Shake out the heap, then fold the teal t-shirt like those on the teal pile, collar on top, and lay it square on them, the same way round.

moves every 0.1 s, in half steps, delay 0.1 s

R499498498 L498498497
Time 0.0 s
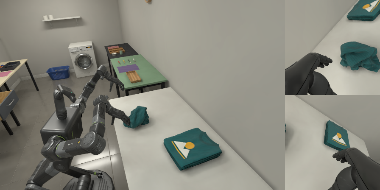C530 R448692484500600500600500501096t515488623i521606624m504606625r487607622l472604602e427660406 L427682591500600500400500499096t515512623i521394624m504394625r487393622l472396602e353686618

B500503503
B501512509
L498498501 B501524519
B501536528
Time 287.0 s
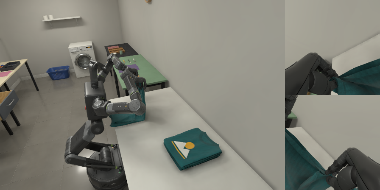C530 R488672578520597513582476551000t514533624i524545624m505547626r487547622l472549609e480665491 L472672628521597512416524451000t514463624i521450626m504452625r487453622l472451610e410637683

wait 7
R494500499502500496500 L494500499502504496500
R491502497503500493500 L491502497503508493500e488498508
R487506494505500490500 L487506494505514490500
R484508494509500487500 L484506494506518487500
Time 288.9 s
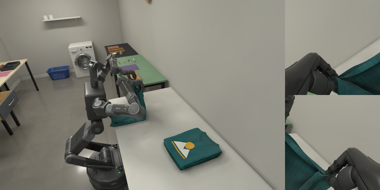C530 R484675576534592521578460548000t514534624i524545624m505547626r487547622l472549609e479669486 L468675626539591513413541471000t514463624i520450626m504452625r487453622l472451610e404640689

hold
R497498499501500497500
R498498501
L500498500 B499500500
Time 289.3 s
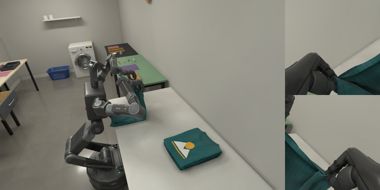C530 R484675576535591522577459548000t514534624i524545624m505547626r487547622l472549609e479669486 L468675626539591513413541471000t514463624i518449625m504452625r487453622l472451610e404640689

R501498502 L503498501 B498500500
R503498501 L503498501 B497500500
R504498502 L503496501 B497500500
R506498501 L506496501 B496500500
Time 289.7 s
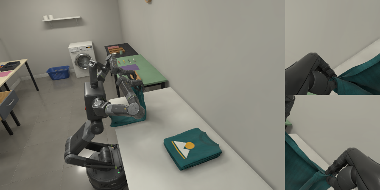C530 R484675576535591522577459548000t514534624i524545624m505547626r487547622l472549609e478669486 L468675626538591513413540471000t514463624i518449625m504452625r487453622l472451610e404641689

R507498503 L507498503 B495500500
R508496502 L509498503 B495500500
R509496503 L509498503 B494500500
R512498504 L512498504 B493500500
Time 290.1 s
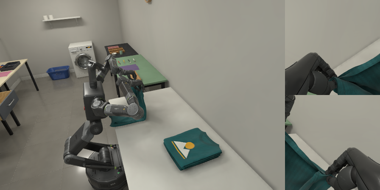C530 R484675576535591522577459548000t514534624i524545624m505547626r487547622l472549609e476669485 L468675626538591513413541471000t514463624i518449625m504452625r487453622l472451610e402641688

R512498504 L512498504 B492500500
R512498504 L513498506 B492500500
R515498505 L516498506 B492500500
R519498507 L517498508 B491500500
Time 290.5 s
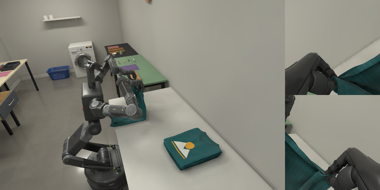C530 R484675576535591522577459548000t514534624i524545624m505547626r487547622l472549609e474670484 L468675626538591513413540471000t514463624i518449625m504452625r487453622l472451610e400642687

R519498507 L518498505 B490500500
R519498507 L518498505e500500500 B489500500
R519498507e500500500 L520496506 B488500500
R519498507 L522496508 B488500500
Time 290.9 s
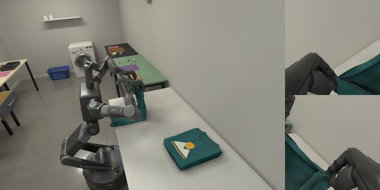C530 R484676577535591521577459548000t514534624i524545624m505547626r487547622l472549609e470671484 L468675626538592513413540471000t514463624i518449625m504452625r487453622l472451610e397643686

R523496506 L523496509 B487500500
R524498508 L524500508 B487500500
R527498509 L527498509 B487500500
R525498510 L526498507 B486500500
